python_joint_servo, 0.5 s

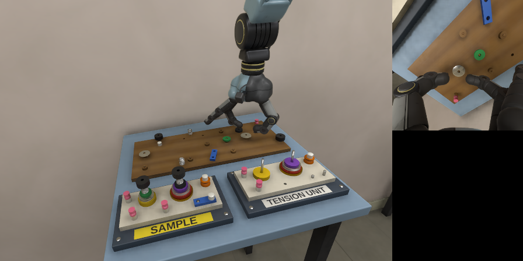R joints 26 35 -3 109 5 35 -45, 618 -300 44, 2 1 -100, 98 21 3, 33, tips 0 -29 158, 30 124 157, 0 27 160, -30 123 159. Torso joints 523. Base. Camera 307 201 382, 64 -59 -50, -71 -70 -8
arm.servo_j([0.462, 0.610, -0.050, 1.900, 0.086, 0.616, -0.786])
arm.gripper.move(0.033)
arm.move_thumb(0.000, -0.029, 0.158)
arm.move_index(0.030, 0.124, 0.157)
arm.move_middle(0.000, 0.027, 0.160)
arm.move_ring(-0.030, 0.123, 0.159)
torso.move(0.523)
base.move(0.000, 0.000, 0.000)

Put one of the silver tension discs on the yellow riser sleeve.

arm.servo_j([0.461, 0.616, -0.050, 1.900, 0.084, 0.604, -0.787])
arm.move_middle(0.000, 0.028, 0.160)
arm.move_ring(-0.030, 0.125, 0.157)
